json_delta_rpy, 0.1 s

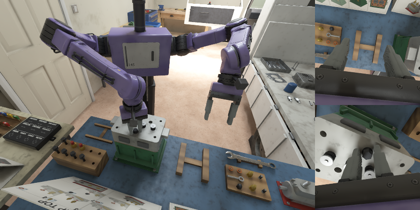R 530 -61 231, 0 0 -100, 18 -98 0, 26. L 608 234 339, 42 -19 -89, -41 -91 0, 68. Base. Camera 928 -45 701, -75 14 -65, 15 99 3

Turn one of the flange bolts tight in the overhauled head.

{"right": {"rotation": {"roll": 0.0, "pitch": 0.0, "yaw": 11.6}}}
